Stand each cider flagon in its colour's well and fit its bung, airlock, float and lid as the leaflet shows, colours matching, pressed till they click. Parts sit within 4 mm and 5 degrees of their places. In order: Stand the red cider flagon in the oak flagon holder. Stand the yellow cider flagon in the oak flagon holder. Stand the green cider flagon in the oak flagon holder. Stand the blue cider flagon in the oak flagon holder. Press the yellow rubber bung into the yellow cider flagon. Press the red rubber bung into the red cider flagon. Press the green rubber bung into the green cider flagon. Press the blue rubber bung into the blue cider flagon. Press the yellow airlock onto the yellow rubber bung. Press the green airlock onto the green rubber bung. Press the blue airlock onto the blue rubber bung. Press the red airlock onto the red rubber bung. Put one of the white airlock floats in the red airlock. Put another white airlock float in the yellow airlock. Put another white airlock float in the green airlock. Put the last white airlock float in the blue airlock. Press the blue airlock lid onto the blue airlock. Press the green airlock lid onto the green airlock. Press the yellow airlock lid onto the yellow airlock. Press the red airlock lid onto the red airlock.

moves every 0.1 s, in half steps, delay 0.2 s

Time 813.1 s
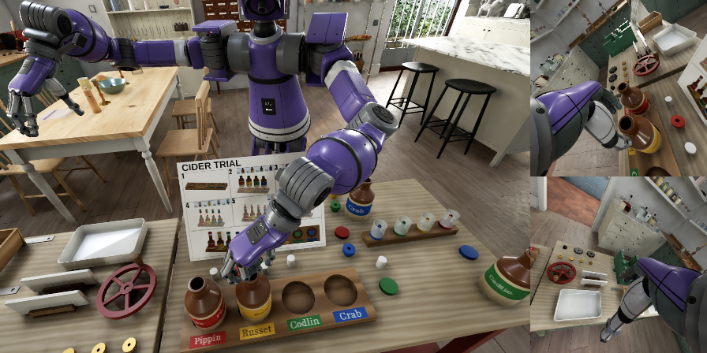C539 R375559381500600500465500406096t515488623i521606624m504606625r487607622e380541473 L497611314500600498589501546056t515489625i524417626m506418626r490460566e568569379

L615476521501454501500e607486542
L628476523501452501500e607480552
L629480522503454500500
L631482521503458500500
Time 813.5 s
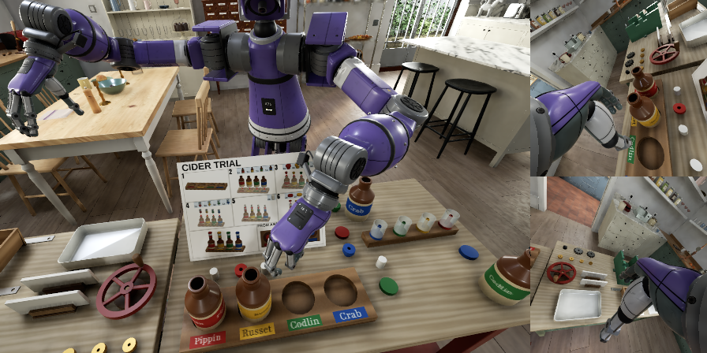C539 R375559381500600500465500406096t515488623i521606624m504606625r487607622e380541473 L519607318500600498570501571056t515489625i524418626m506418626r490460566e590565387

L629484519503462500500
L632488516500466500500
L635490517500468500500
L632494516503470500500
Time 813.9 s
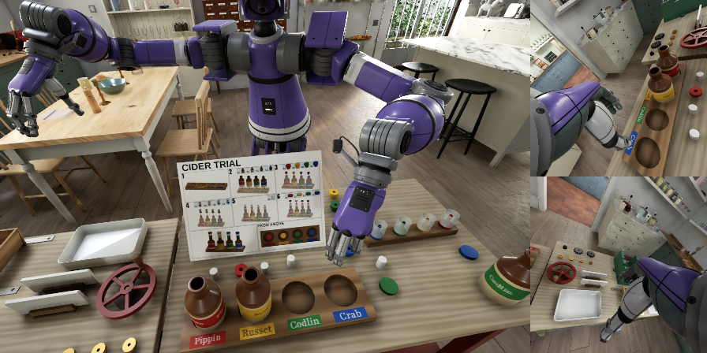C539 R375559381500600500465500406096t515488623i521606624m504606625r487607622e380541473 L547603322500600499547501588056t515489625i524418626m506418626r490460566e608559401

L634496512503472500500
L631502509500476500500
L636504508500478500500
L633506508500480500500
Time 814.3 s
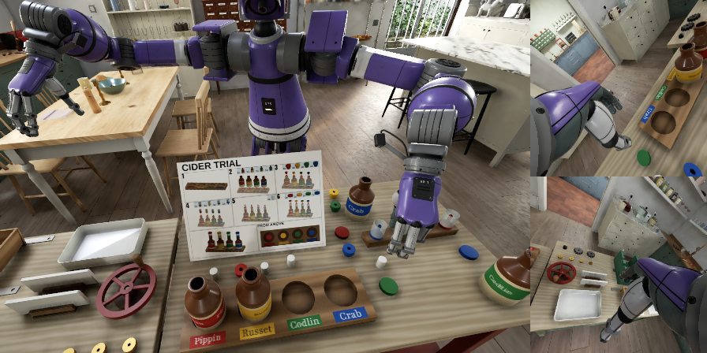C539 R375559381500600500465500406096t515488623i521606624m504606625r487607622e380541473 L575603325500600499528501596056t515489625i524418626m506418626r490460566e619550414

L633510505501480499500
L635514501501480499500
L633516499500480500500
L635518498500480500500
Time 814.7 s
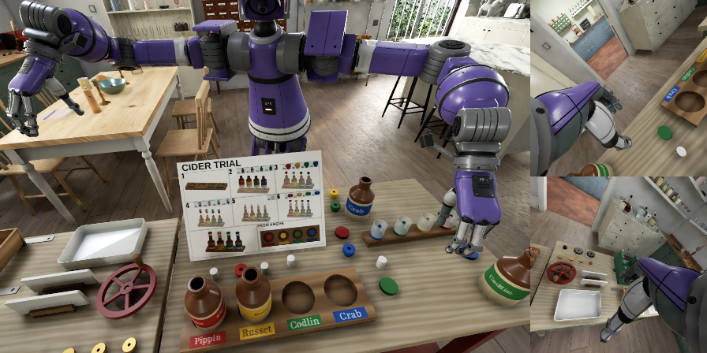C539 R375559381500600500465500406096t515488623i521606624m504606625r487607622e380541473 L603605326500600500514500599056t515489625i524418626m506418626r490460566e623543422

L633520497500478500500
L625522493500478500500
L615522491499478499500
L597518492499478499500
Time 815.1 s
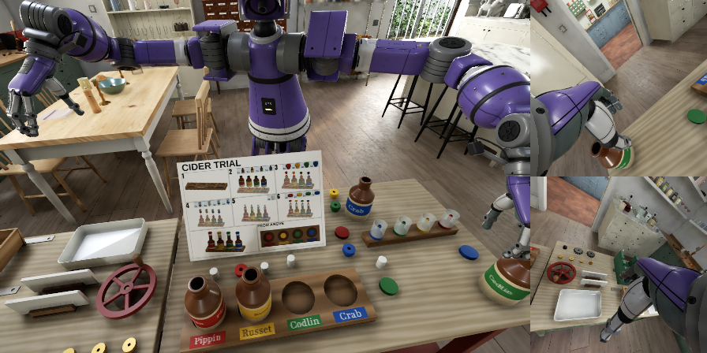C539 R375559381500600500465500406096t515488623i521606624m504606625r487607622e380541473 L631609326499600500498500600056t515489625i524418626m506418626r490460566e623544421

L581514492500480497500
L558510494501484499500
L537508497500488500500
L519504497
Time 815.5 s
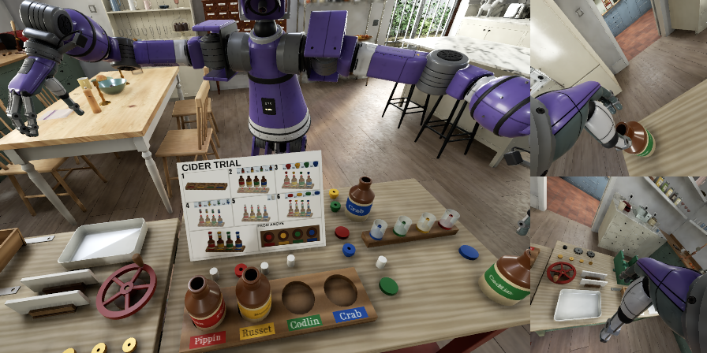C539 R375559381500600500465500406096t515488623i521606624m504606625r487607622e380541473 L649612324499600500484500599056t515489625i524418626m506418626r490460566e620550416

hold
L500500500
hold
L500502500
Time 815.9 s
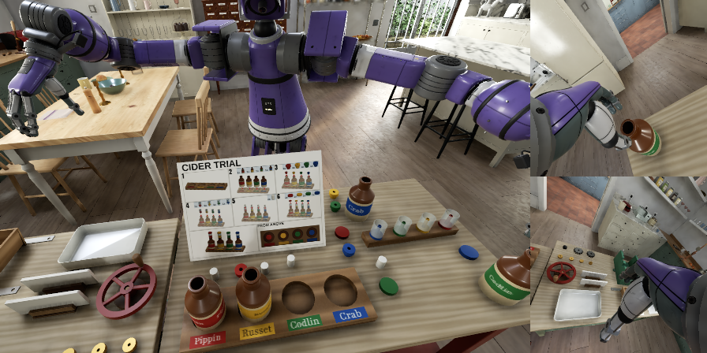C539 R375559381500600500465500406096t515488623i521606624m504606625r487607622e380541473 L651612324499600500482500598056t515489625i524418626m506418626r490460566e619551414

L500512500
L500526500
L500542500
L500552500501500499500
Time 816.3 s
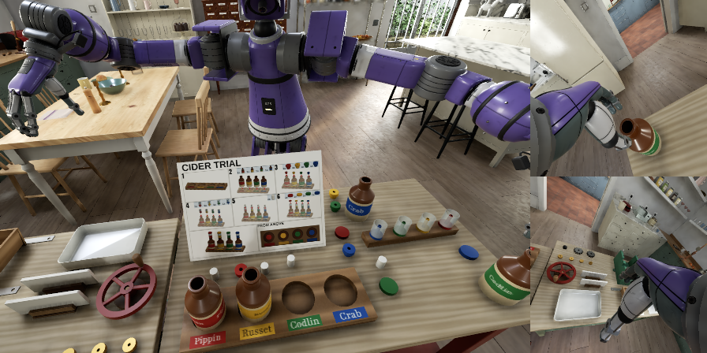C539 R375559381500600500465500406096t515488623i521606624m504606625r487607622e380541473 L651615324500600500482500598056t515489625i524418626m506418626r490460566e618552414

L500546500
L500536500t500498500i500503500m500503500
L500522500t501496500i500502500
L500512500t501484498i499508499m500508498r500500498
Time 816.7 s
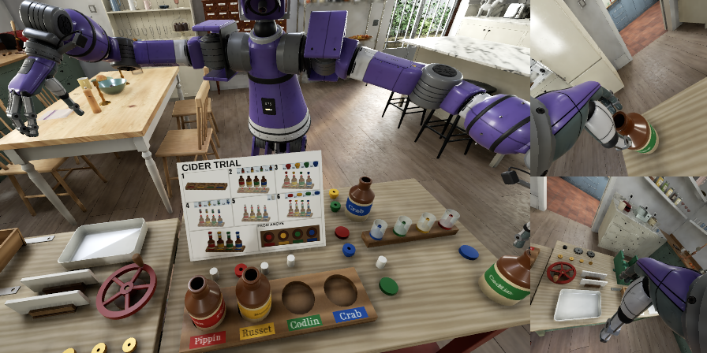C539 R375559381500600500465500406096t515488623i521606624m504606625r487607622e380541473 L651624324500600501482499598055t515489625i524419626m506419626r490460566e616557412

Lt500499500i500501500m500501500r500500501
Lt500503500r500500501
Lt499500500i501502500m500501500
Lt500496500i500505500m500505500
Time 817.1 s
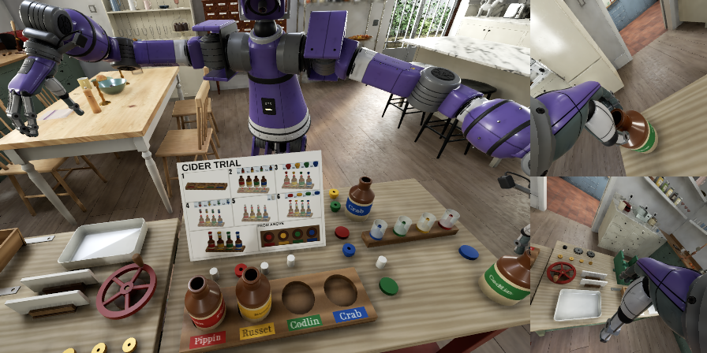C539 R375559381500600500465500406096t515488623i521606624m504606625r487607622e380541473 L651626324500600500482500598046t515483625i523422625m506422625r490460566e616558411

Lt500495500i500505500
Lt500496500i500505500m500504500
Lt500496500i500505500m500505500
Lt500496500i500505500m500505500
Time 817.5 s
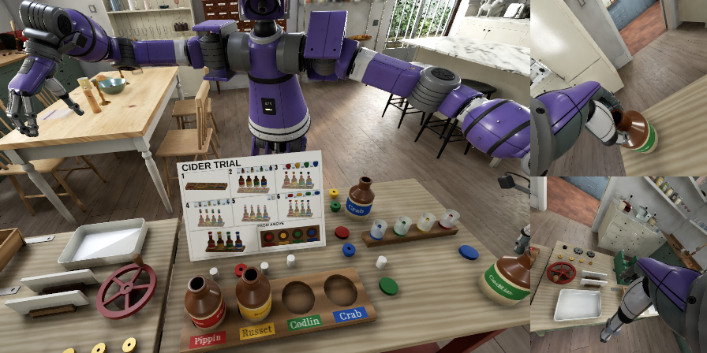C539 R375559381500600500465500406096t515488623i521606624m504606625r487607622e380541473 L651626324500600500482500598037t515479624i524427625m506427625r490460566e616558411

Lt500501500i500499500m500505500
Lt501492498i499505499m500503499
Lt502472491i498514496m500511495r500500497
Lt504464486i498519494m500516493
L500498500r500500497
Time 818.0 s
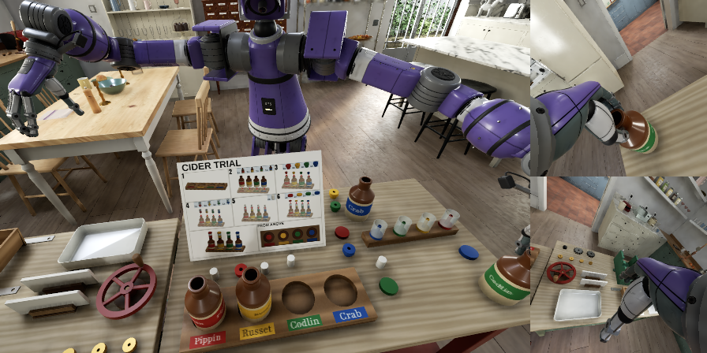C539 R375559381500600500465500406096t515488623i521606624m504606625r487607622e380541473 L651626324500600501482500598031t515476624i524430625m506431625r490460565e616558411

L500488500i498519495m499516494r500500497
L499476499t504465487
L499470499t504463485i497521494m499518493r500500497
L494470500t505459481i496523492m500520491r500499497
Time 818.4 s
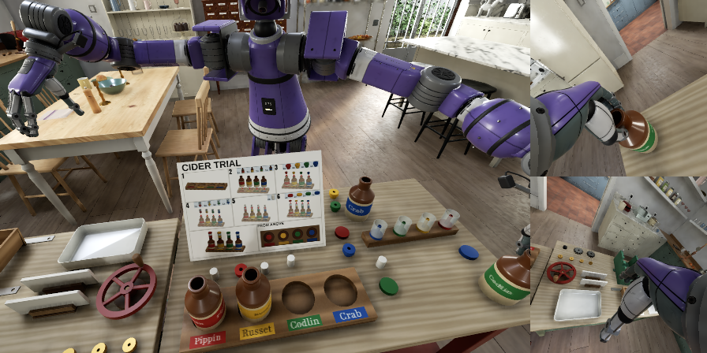C539 R375559381500600500465500406096t515488623i521606624m504606625r487607622e380541473 L651625324500600501482499598029t515475624i525430626m505431625r490460561e616557412

L478474496499502501500t506455477i496526490m500523489
L459480490499506501500r500499497
L433486485500510500500
L412488485500514500500r500499498
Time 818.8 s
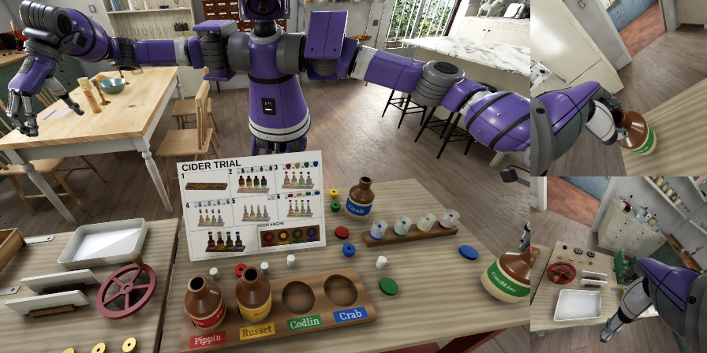C539 R375559381500600500465500406096t515488623i521606624m504606625r487607622e380541473 L647620323500600500484500599028t515474624i526431625m505432625r490459558e618554414

L399482485500516500500
L393482488500518500500
L392480489499520501500
L391482492499520501500
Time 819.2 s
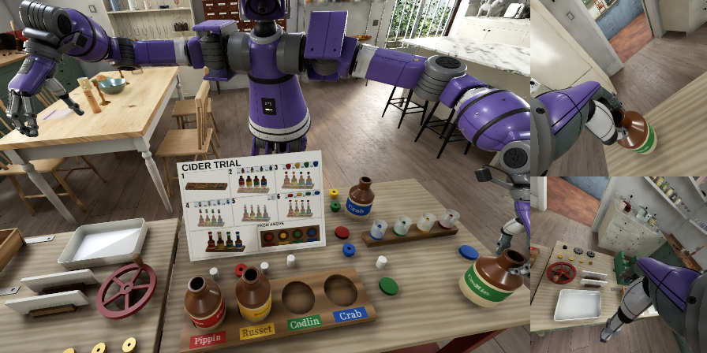C539 R375559381500600500465500406096t515488623i521606624m504606625r487607622e380541473 L627618320501600500495500600028t515474624i526431625m505432625r490458556e619552416

L390482493500522500500
L391482495501522501500
L388482498501522501500
L392482499500522500500
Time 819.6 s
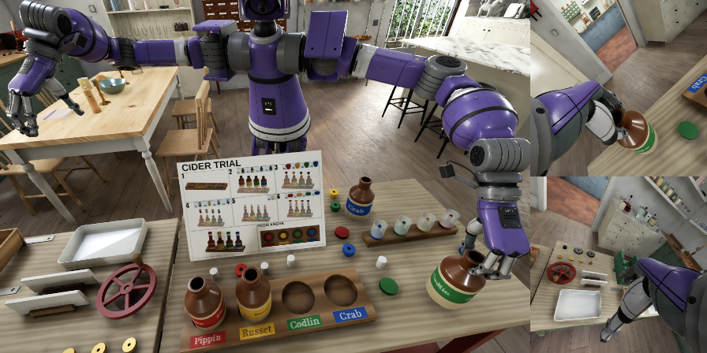C539 R375559381500600500465500406096t515488623i521606624m504606625r487607622e380541473 L604615318500600500510500599028t515474624i526431625m505432625r490458556e619552414

L391484501499524501500e486510478
L391484501499522501500e482512473
L391486501500522500500e478518469
L388488500501524501500e472524466
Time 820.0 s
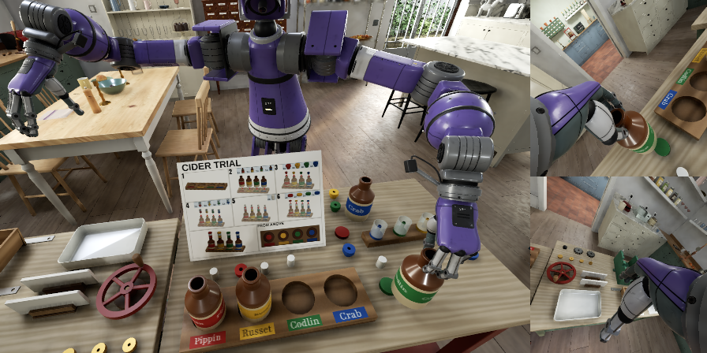C539 R375559381500600500465500406096t515488623i521606624m504606625r487607622e380540473 L581613318500600500526500597028t515474624i526431625m505432625r490458556e616555410

L389490502501524501500e468524464
L389486502499522501500e464524462
L388492503500522500500e459526459
L389494502500522500500e454522458
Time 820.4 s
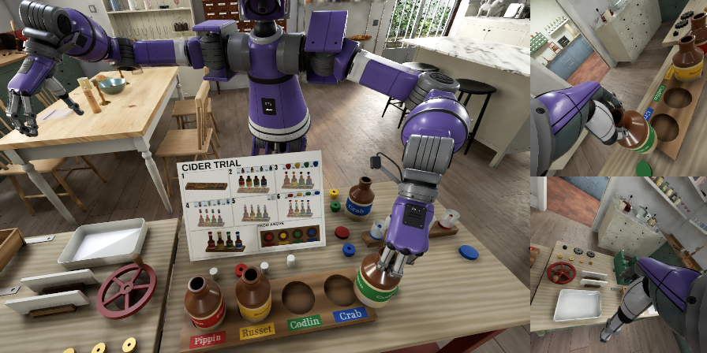C539 R375559381500600500465500406096t515488623i521606624m504606625r487607622e380541473 L558612318500600500542500591028t515474624i526431625m505432625r490458556e609560403

L391494501500522500500
L391494501499522501500
L404498500499520501500
L416498499500516500500i494526490r500499500
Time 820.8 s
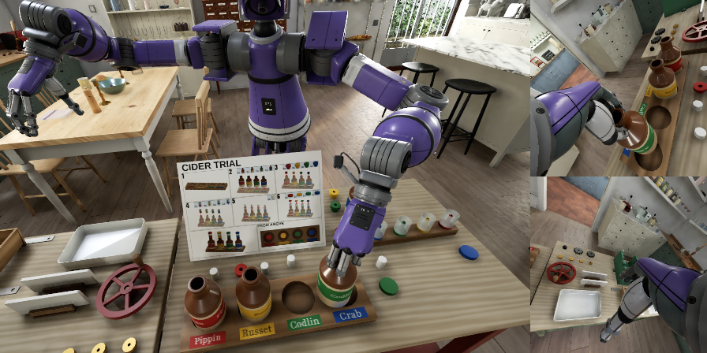C539 R375559381500600500465500406096t515488623i521606624m504606625r487607622e380541473 L535611318500600500556500583028t515474624i526431625m505432625r490458556e599565394

L441498499500510500500
L459498499500508500500
L480504502
L494510502
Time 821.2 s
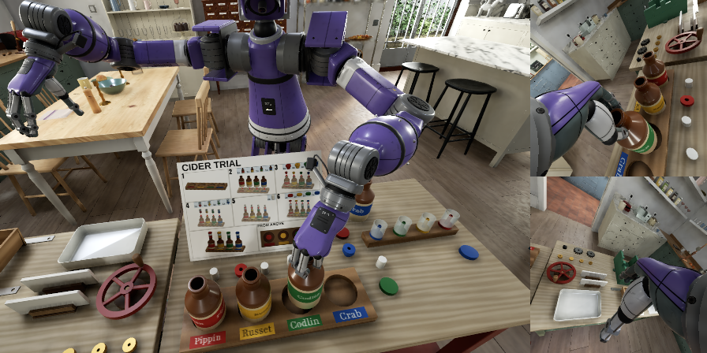C539 R375559381500600500465500406096t515488623i521606624m504606625r487607622e380541473 L521612318500600500563500578028t516474624i523430625m504432625r490457556e590568389

hold
L500498500
hold
hold
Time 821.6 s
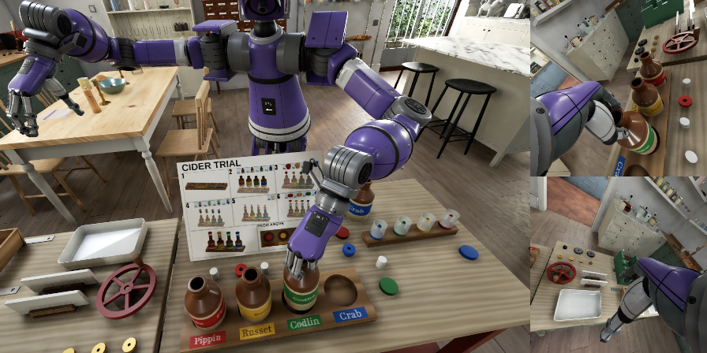C539 R375559381500600500465500406096t515488623i521606624m504606625r487607622e380541473 L521614318500600500563500577028t516474624i523430625m504432625r490457556e589569389

L501502501499500501500
L501508501500500503500t504455478
L501512501
L500512500501500504500
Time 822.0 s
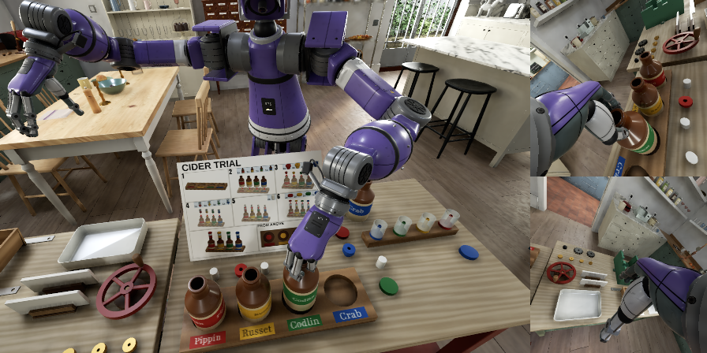C539 R375559381500600500465500406096t515488623i521606624m504606625r487607622e380541473 L521616318499600500563500577028t516474624i523430625m504432625r490457556e590570389

L500514500
L500514500
L499514501
L500514503
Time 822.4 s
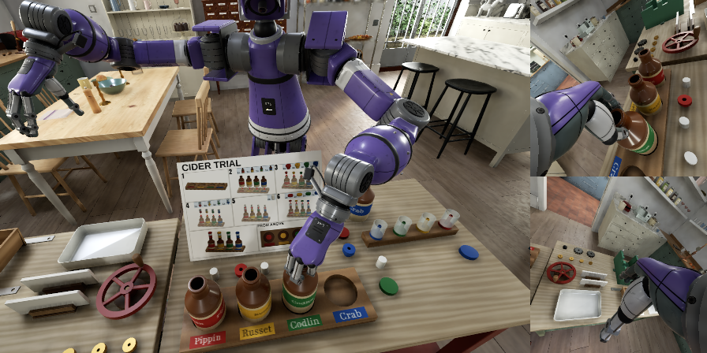C539 R375559381500600500465500406096t515488623i521606624m504606625r487607622e380541473 L521619318497600501563501577028t516474624i523430625m504432625r490457556e589571390

L501508501t503455478
hold
hold
hold
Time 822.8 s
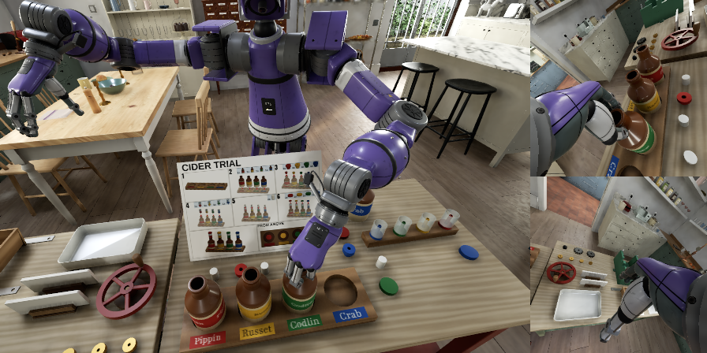C539 R375559381500600500465500406096t515488623i521606624m504606625r487607622e380541473 L521622318497600501563501577028t514474624i523431625m504432625r490457556e589573390

L499496501
L497502500t503465486i498520494m501518492
L499504501t501487497i499507499m501506498
L499504501t500501500i500499500m500499500
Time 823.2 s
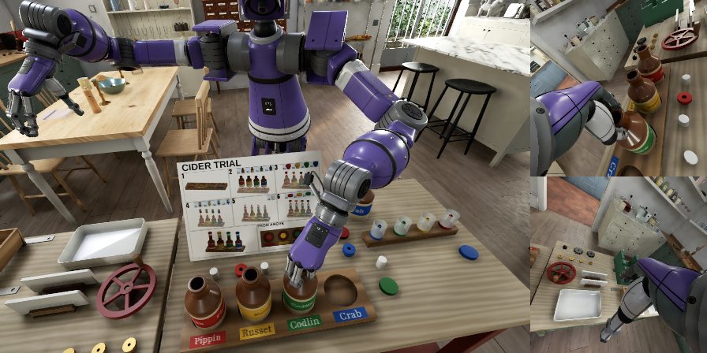C539 R375559381500600500465500406096t515488623i521606624m504606625r487607622e380541473 L520623318497600501563501577028t514474624i523431625m504432625r490457556e589573390

Lt500501500i500499500m500499500
Lt500501500i500498500m500499500
Lt500501500i500498500m500498500
L500500503t501506500i500495500m500495500r500501501
L501488501t501512500i500490500m501488500r500501505
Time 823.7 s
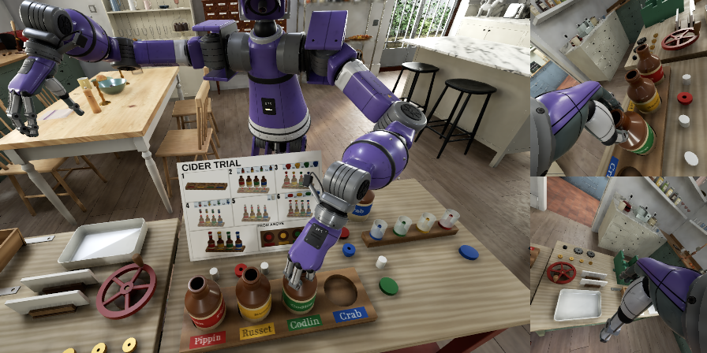C539 R375559381500600500465500406096t515488623i521606624m504606625r487607622e380541473 L520623318497600501563501577034t514477624i523428626m504429625r490457556e589573390

L501474499t501511500i500489500m502486500r500503507
L501458499i501494500m502493500r500502507
L500450500i501499500m502500500r500501505
L501460504
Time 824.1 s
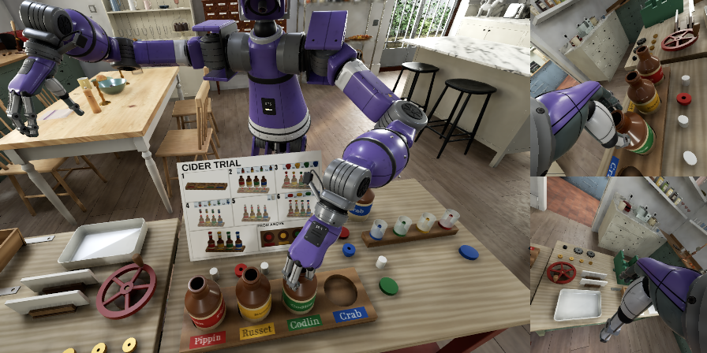C539 R375559381500600500465500406096t515488623i521606624m504606625r487607622e380541473 L520620318497600501563501577057t515488624i523417626m505416626r490459562e589571390

L506472510500502500500t500499500
L518478527500506497500t500499500r500500501e529480512
L534474545500510497500
L550466565500516500500
